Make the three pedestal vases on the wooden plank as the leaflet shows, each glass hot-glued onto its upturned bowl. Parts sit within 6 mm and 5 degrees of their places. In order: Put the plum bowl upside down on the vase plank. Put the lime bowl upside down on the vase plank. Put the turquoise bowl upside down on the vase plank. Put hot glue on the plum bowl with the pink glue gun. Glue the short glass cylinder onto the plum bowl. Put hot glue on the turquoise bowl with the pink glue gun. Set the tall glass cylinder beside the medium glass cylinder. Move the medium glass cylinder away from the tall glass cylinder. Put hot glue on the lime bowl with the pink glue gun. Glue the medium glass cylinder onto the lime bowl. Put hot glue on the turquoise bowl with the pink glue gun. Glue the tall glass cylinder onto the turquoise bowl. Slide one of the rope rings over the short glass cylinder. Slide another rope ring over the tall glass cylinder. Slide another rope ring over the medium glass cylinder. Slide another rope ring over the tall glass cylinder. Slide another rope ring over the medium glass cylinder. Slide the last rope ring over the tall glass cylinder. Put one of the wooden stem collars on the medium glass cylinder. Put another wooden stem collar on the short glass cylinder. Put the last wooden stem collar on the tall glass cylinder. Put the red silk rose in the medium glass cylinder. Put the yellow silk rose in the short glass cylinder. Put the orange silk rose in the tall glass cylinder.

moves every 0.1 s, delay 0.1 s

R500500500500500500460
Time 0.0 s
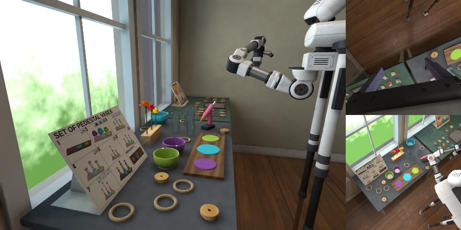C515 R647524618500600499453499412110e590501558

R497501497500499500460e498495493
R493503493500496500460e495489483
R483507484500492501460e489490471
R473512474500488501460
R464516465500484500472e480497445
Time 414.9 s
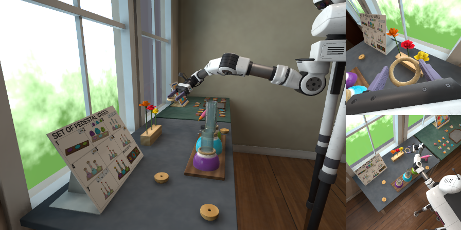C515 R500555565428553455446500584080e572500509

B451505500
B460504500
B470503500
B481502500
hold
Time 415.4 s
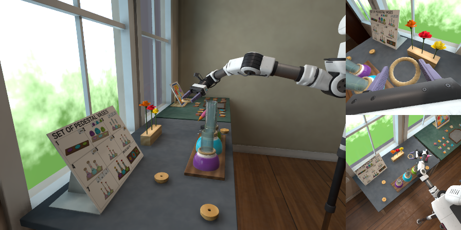C515 R521555552428553455446499584080e592500496

hold
hold
hold
hold
hold
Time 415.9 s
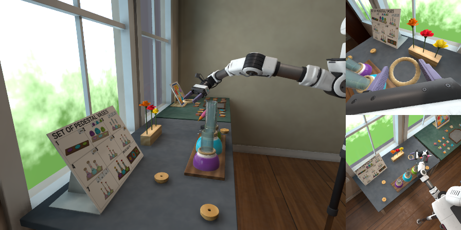C515 R522555551428553455446500584080e594500495

hold
R503497496
R507492491500501499500
R512484482501502498500
R516478474501503498500
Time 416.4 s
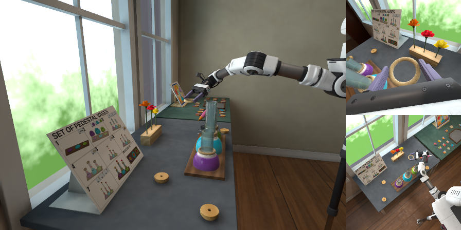C515 R524554550428553455447500585080e593498493

R520473467502505497500
R522473462502506495500
R523476457502507494500e504483436
R523482454502508493500e503500431
R523488450502508493500e508502430
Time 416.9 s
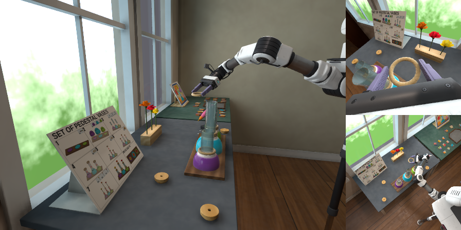C515 R534541533428559464456500590080e595486467

R523494449502507494500e513506432
R521498454501507495500e514512439
R517502460501506495500e515513448
R511504472501504496500
R507504482501502497500
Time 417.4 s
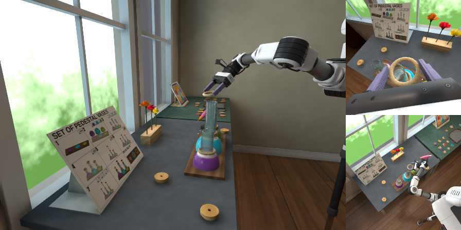C515 R545538509430568477468500595080e601490434

R503503492
hold
hold
hold
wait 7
R497502499500501500505
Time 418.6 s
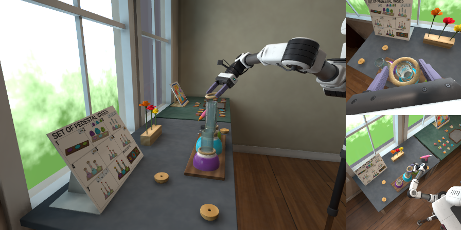C515 R547539504432570478470500595080e604491428

R495504498
R492507496
R491508495499500501500
R493509496499500502500
R498508498499500503500
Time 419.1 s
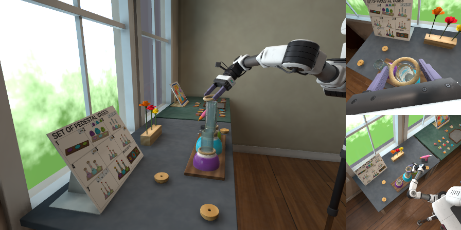C515 R544542503431569478470500596080e604492427

R502507500499500504500
R503506501499500504500
R503506501499500504500
R503506501499500504500
R502508501498500506500
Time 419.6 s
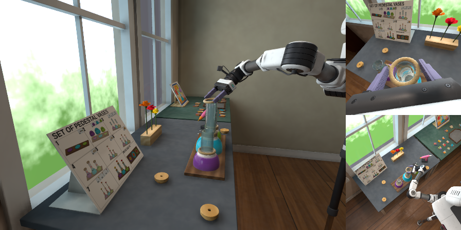C515 R545545503426564477471500596080e603494428

R501511501497500508500
R499518500498500508500
R499526499498500507500
R499537499e491517509
R499546500e490522509
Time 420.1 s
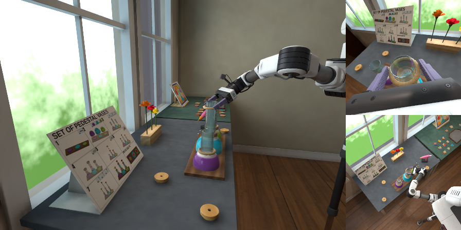C515 R545555503419553475471500596080e600497430

R499551501e490527509
R500551500500500500500e491529508
R499544500e493526506
R500534500e495521505
R500522500e497513503
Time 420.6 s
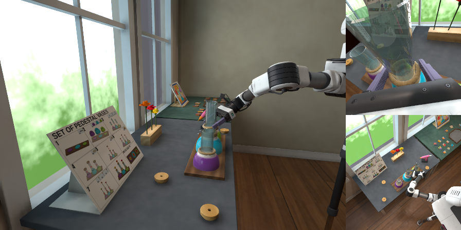C515 R545579503419553475471500596080e595510435

R499514499e499507501
Re500503500
hold
R499501500
hold
R500501500500500500517
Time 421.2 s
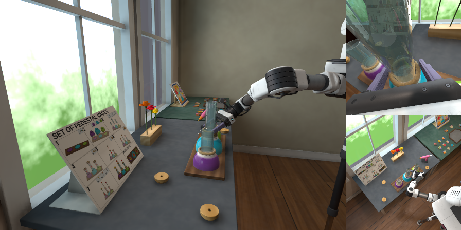C515 R545584503419552475471500596080e595514436

hold
hold
hold
hold
hold
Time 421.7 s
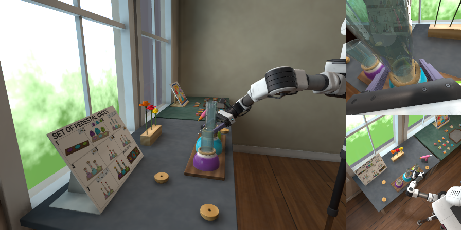C515 R545584503418552475471500596091e595514436

R501499500
R505496501
R512491504
R525485510500501498500
R537481517500502496500
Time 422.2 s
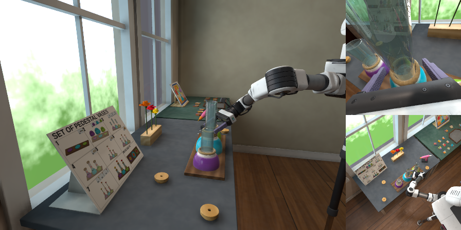C515 R547582503419552475471500596097e595513436

R546483526499506493500
R550490535498510489500e493494521
R549503543497515485500
R547514549497518483500
R541522554498520482500
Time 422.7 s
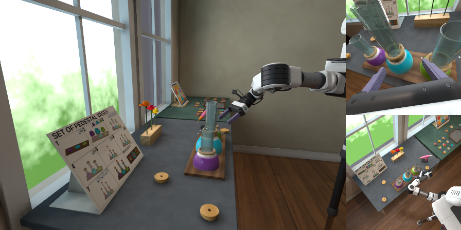C515 R570576518425564485485506599097e592511444

R534523558498521482500
R525521563499522483500
R517518567500522483500
R509518569501521485500
R504519569502519487500e499515538
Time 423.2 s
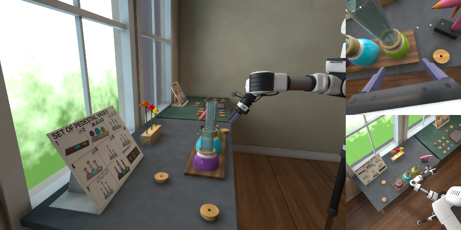C515 R586587549447584507524508597097e588519461

R502520562502514491500e501515539
R500518553502510494500e503515537
R499513538e503511527
R498508524502502499500e502505516
R498504511e501502507
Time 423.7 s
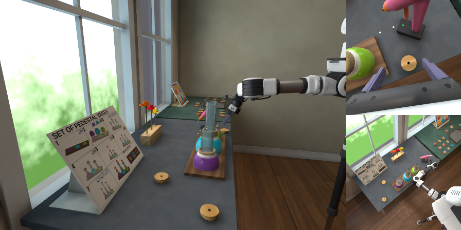C515 R587596578463591518546501589097e588526480

Re500500501
hold
hold
hold
hold
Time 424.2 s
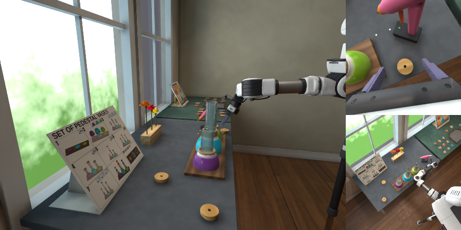C515 R587597581463591520546500589097e589526482

R500502500500500500485
R500506500
R500512500
R500517499
R501521499
R501523500
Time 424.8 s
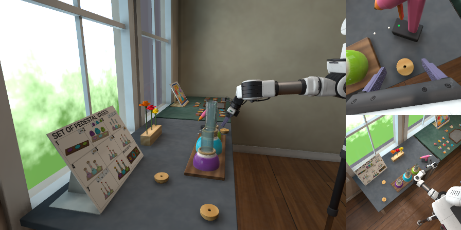C515 R587602581463591520546500589087e589529483

R500523500
R500519499
R501514499
R500508500
R500504500
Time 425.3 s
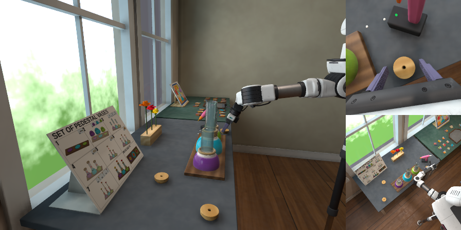C515 R587612580463591520546500589082e590535483

hold
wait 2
R500500500500500500460
R500500500500500500460
R500500500500500500460
R500500500500500500460
